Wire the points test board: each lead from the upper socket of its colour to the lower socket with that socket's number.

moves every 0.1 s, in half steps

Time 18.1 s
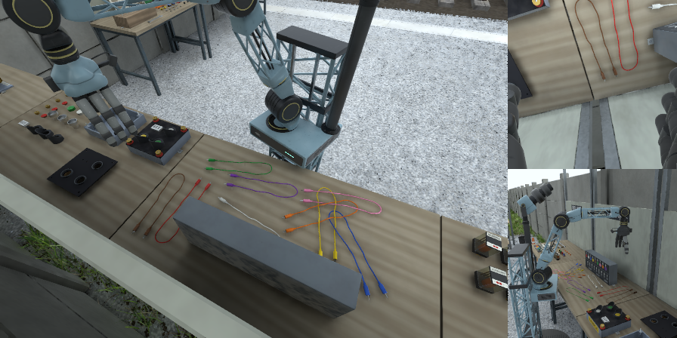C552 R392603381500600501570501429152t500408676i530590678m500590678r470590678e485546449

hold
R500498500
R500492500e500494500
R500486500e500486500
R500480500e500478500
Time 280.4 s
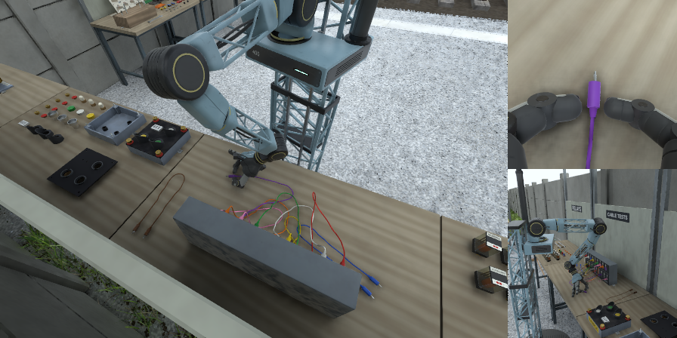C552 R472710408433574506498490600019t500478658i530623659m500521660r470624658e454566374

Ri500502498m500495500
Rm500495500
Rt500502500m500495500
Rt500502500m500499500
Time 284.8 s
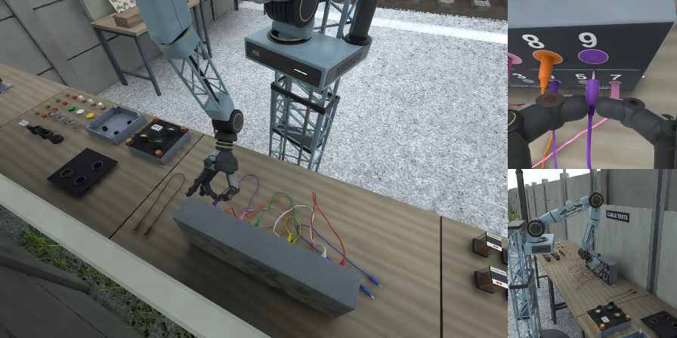C552 R464674356483573434411517542006t500484658i530603673m500513661r470591677e450511391

hold
R500500497
R498498493501502498500
R497498490
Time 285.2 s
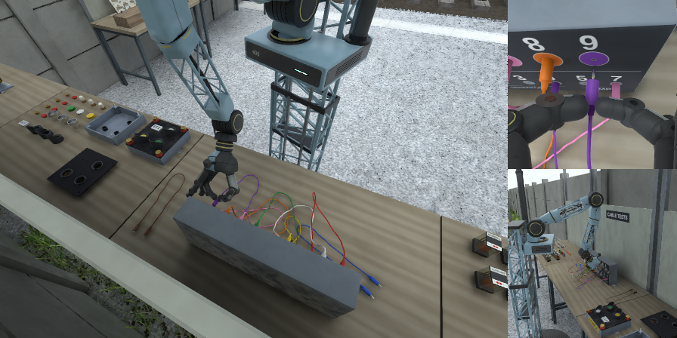C552 R464674355482573434411517543006t500484658i530602674m500513661r470594677e450511391

R496498489
R496498489501502498500
R496498489
R496498492500500500500
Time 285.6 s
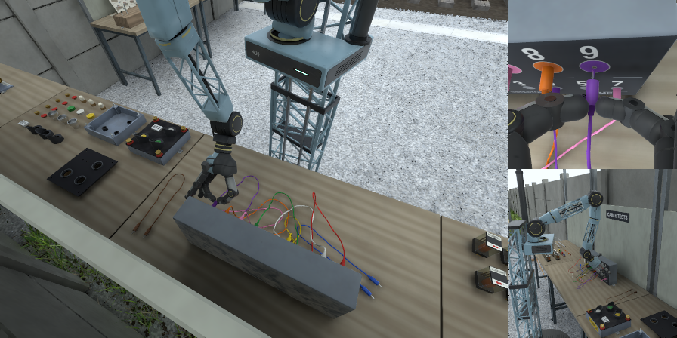C552 R463673353482574435412518544006t500484658i530602674m500513661r470594677e451510391

R496498492
R495500494
R495500494
R496500495
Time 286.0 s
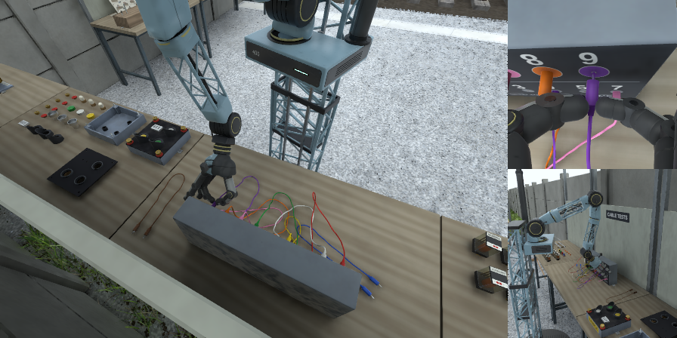C552 R462673352482574435412518544006t500484658i530602674m500513661r470594677e451509391

Rt500509495i500506496m500485491r500501500
R498500496t500511493m500482489
Rt500513492m500480487
Rt500514491i500505497m500477485
Rt500516490m500475483
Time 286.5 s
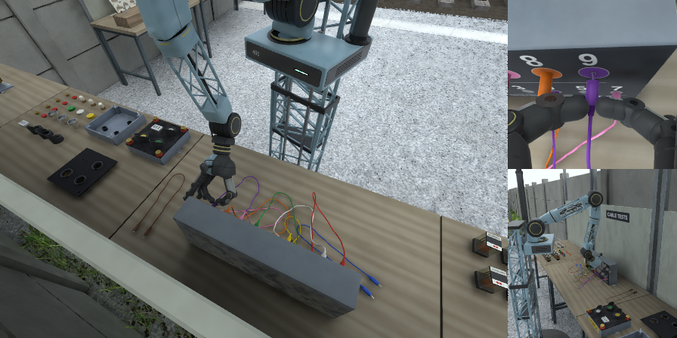C552 R462673352482574435412518544006t500484658i530605673m500513661r470595677e451509391

Rt500517489m500474481
R498498496t500518488m500472480
R498498493
R494498491
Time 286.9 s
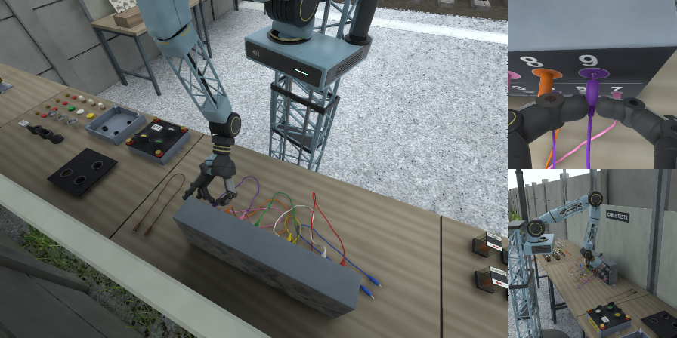C552 R462673351483574435412518544006t500484658i530608671m500513661r470595677e451509391

R494498488
R496500489t500512493m500480488
R496498492t500503499m500495498
Rt500499500m500500501
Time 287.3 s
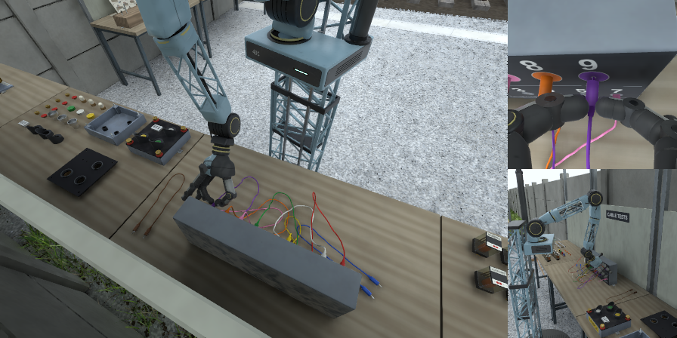C552 R461673350482574435412518544006t500484659i530608670m500513661r470595677e451509391

Rm500501500
Rt500498500m500502500
hold
Rt500496500m500504500
Rt500497500i500506496r500511494
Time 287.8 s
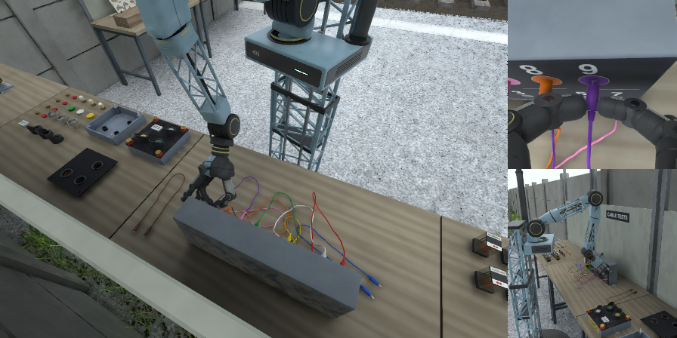C552 R461673350482574435412518544010t500482659i530608670m500515661r470595677e452509391

Rt500498499i500511491m500502499r500517491
Rt500500499r500517490
Ri500506495r500516489
R502502504i500506495r500512491
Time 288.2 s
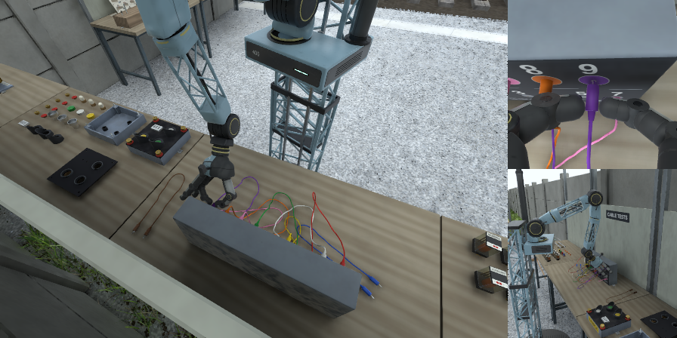C552 R461673350482574435412518544013t500480658i530613667m500517660r470612667e452509391

R504504505501502498500i500513489r500512491
R506506509503502500500
R506508509503500500500t500502500i500510491m500497500r500504496
R507512508503500500500t500505500m500495500
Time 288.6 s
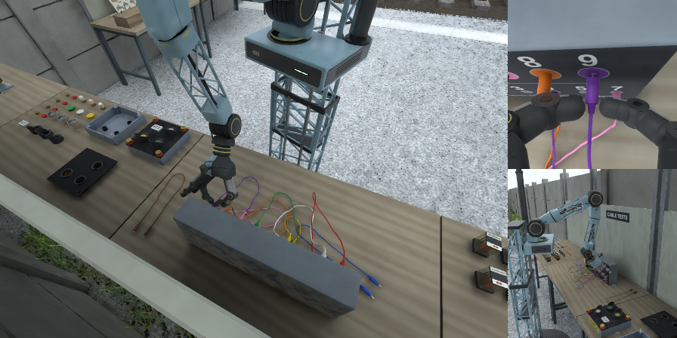C552 R462674351482575436412517544013t500481658i530621660m500517660r470623659e452510390

R505512506m500495500
R503508502501500498500t500504500m500495500
Rt500504500m500495500
Rt500499500m500498499
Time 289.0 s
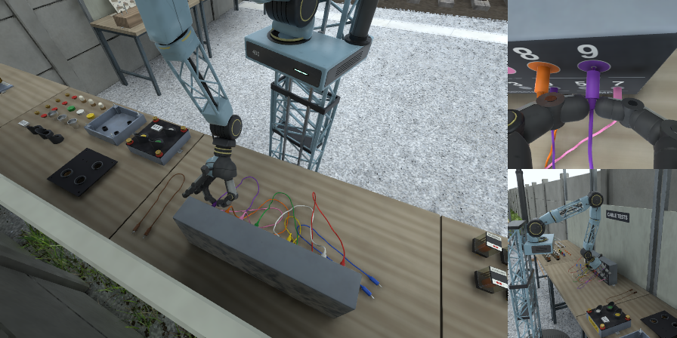C552 R463676352483575437412517545004t500485658i530619662m500512661r470620661e451511390

Rt500507496i500503497m500487493r500502498
Rt500514491i500499500m500477484r500499501
Rt500518489i500496503m500472480r500495504
Rt500517489i500495504m500473481r500494505
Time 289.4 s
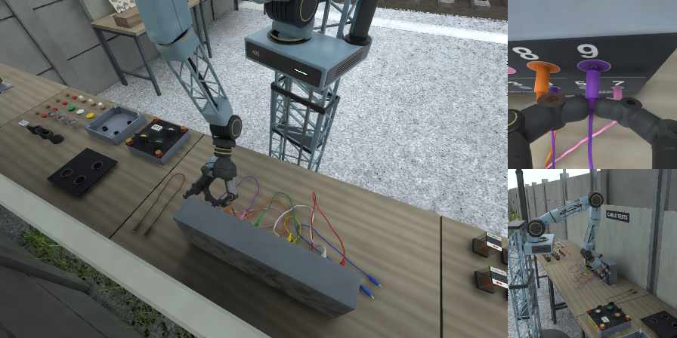C552 R463676352483576437412518545000t500486657i530614666m500510660r470617664e451511390

R498498499t500513492i500495504m500478486r500492506
R498498496t500510495i500494504m500483490r500492506
R496500492t500508496m500486492r500493505
R495502486t500510495i500498501m500483490r500497502e508502493
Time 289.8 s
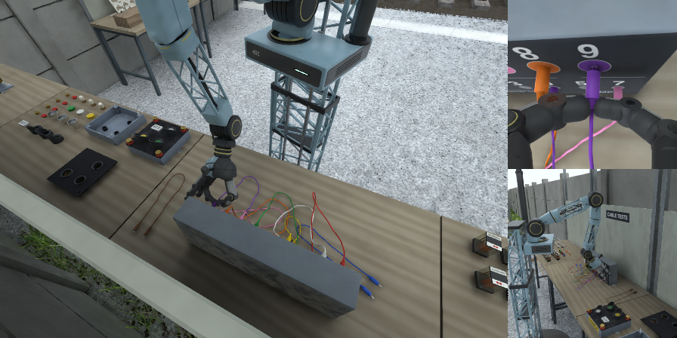C552 R463677352483576437412518545000t500486657i530607671m500510660r470608670e451511390

R493502482t500512493i500499501m500481488e509502492
R490502480t500513492i500499501m500478486
R490502477t500515491i500498501m500476484
R488502473t500516490i500500499m500473482
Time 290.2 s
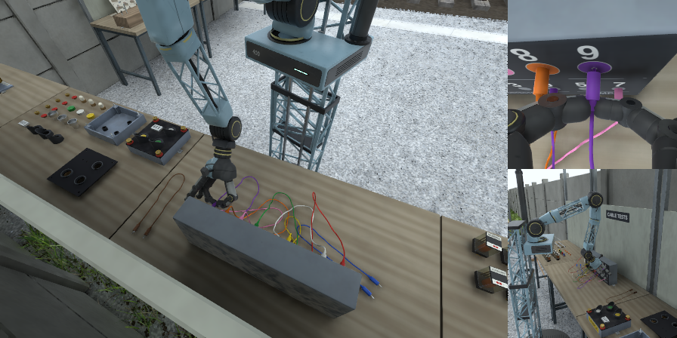C552 R463677351483576437412518545000t500487656i530606672m500510659r470606672e452512389

R486500472t500516491i500502499
hold
hold
hold
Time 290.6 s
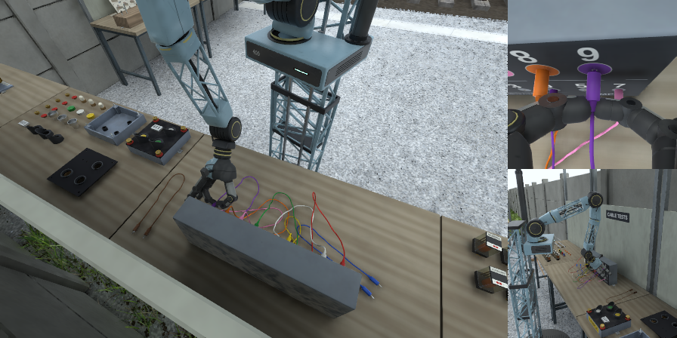C552 R462677351483576437412518545000t500487656i530605672m500510658r470606672e452512389

R491502478
R493504482
R492504481
R491502478
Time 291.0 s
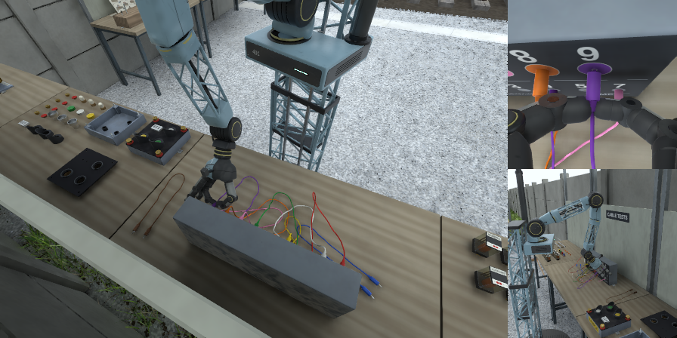C552 R462677351483575437412518545000t500487655i530606672m500510658r470606672e452512389

R489504474
R489506471
R488504473
R488502473
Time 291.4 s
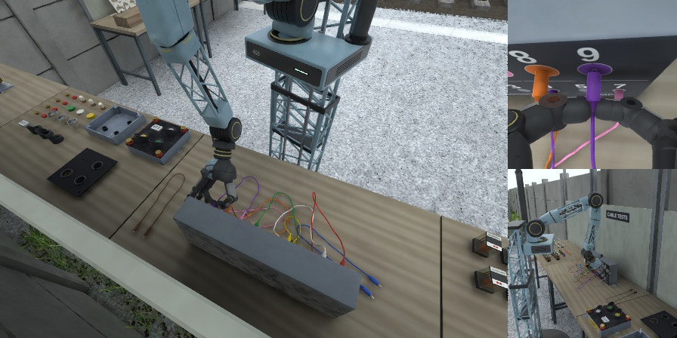C552 R462678350483576437412518545000t500488655i530606672m500510657r470606672e452512389

hold
hold
R492500481t500513494i500504497m500476487r500504497
R494498488t500505498i500510493m500488494r500510493
R496498492t500497502i500517487m500502501r500517487
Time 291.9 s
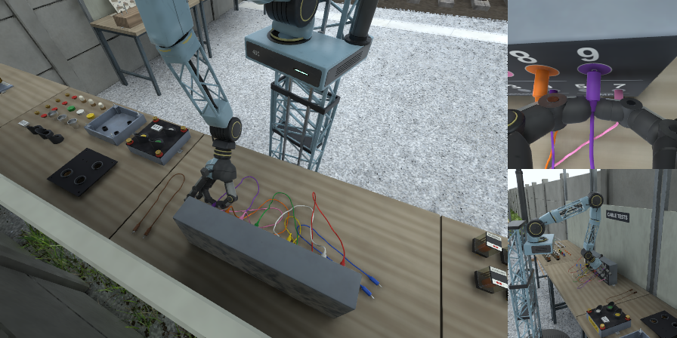C552 R462677351483575437412518545000t500487655i530609669m500510658r470609669e452512389

R498496496t500494502m500507502
R498498499t500493503i500510492m500508503r500510492
R502500501t500493503i500505495m500507503r500505496
Rt500496501i500503497r500503497
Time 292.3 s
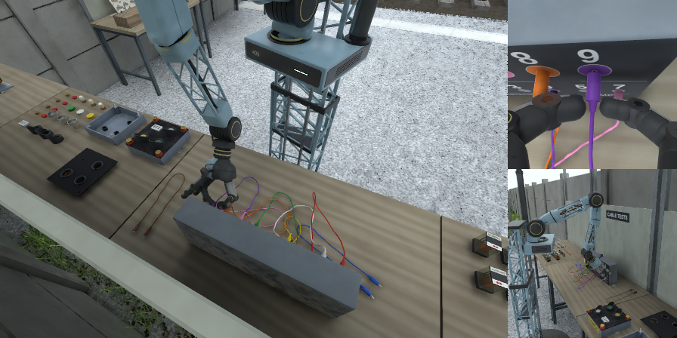C552 R462677351483575437412518545014t500481658i530622660m500518661r470622659e452511389

Rt500499500m500501500
Rm500499499r500503497
Rm500498499r500504496
Ri500505496
R499500502
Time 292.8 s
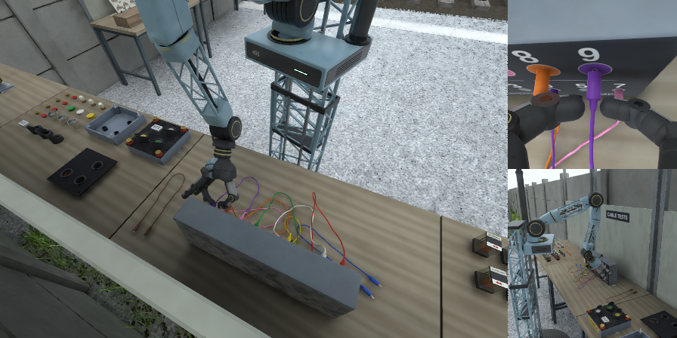C552 R463677351483575437412518545014t500480658i530622660m500518660r470621660e452511389

Rr500503497
R499498502i500501499
R499496502t500501500m500498500
R499494502t500505500m500495500
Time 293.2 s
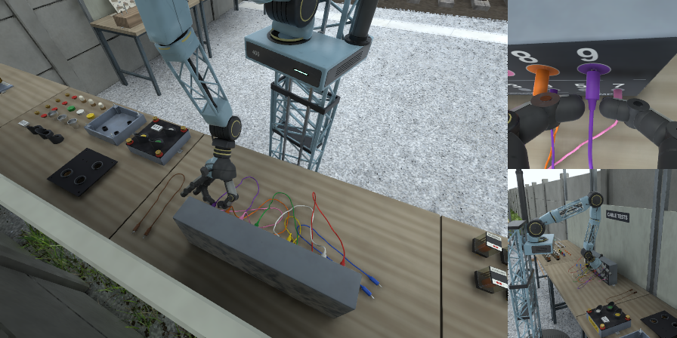C552 R462676351483575437412517545013t500480658i530625656m500517660r470621661e451511390

hold
Rm500495500
R500498500t500504500m500495500
Rt500499500m500499500
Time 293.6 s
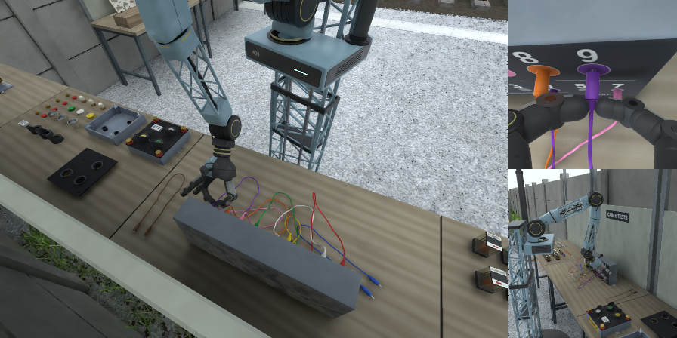C552 R462676351483576437412517545005t500484658i530625657m500512661r470620661e452510390

Rt500504497i500496503m500491494r500502498
Rt500511493i500493506m500481488r500499501
Rt500516490i500493506m500475482r500495504
Ri500492506m500475483r500493505
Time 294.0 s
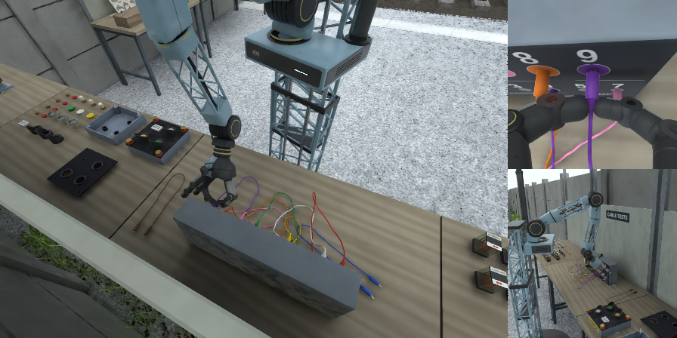C552 R462676351483576437412518545002t500485657i530620661m500511660r470618663e452510390

R498498499i500492506m500475483r500492506
R498500496t500515491i500492506r500492505
R497504490t500516490i500492505m500474482r500492505
R495504486i500492505
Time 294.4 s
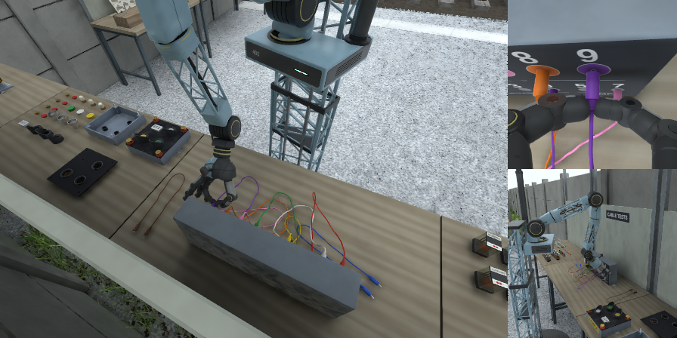C552 R462677351483576437412518545000t500487657i530611668m500510659r470608670e452511390

R493502482t500516490i500492505r500493504
R491502478i500492505r500493504
R490502477i500492504
Rr500495502
